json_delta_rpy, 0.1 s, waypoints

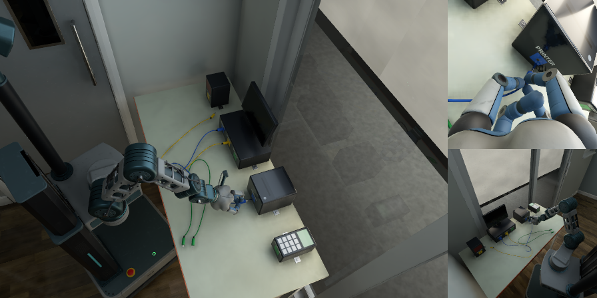R 421 -405 848, 60 -27 -76, -41 -91 0, 1, tips 0 -7 155, 19 0 157, 0 13 154, 24 0 98. Base. Camera -66 -757 2124, 41 38 -83, 74 -67 5

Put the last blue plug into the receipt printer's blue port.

{"arm": {"position": {"x": 1.2, "y": 0.1, "z": -0.6}, "rotation": {"roll": -0.2, "pitch": -0.9, "yaw": 0.3}, "thumb": {"thumb_x": 0.0, "thumb_y": 5.9, "thumb_z": -3.0}, "index": {"index_x": -1.6, "index_y": 0.0, "index_z": -0.6}, "middle": {"middle_x": 0.0, "middle_y": -8.6, "middle_z": -4.4}, "ring": {"ring_x": -0.1, "ring_y": 0.0, "ring_z": -0.2}}, "base": {"forward": 0.3, "left": 0.0, "turn_left": -0.1}}
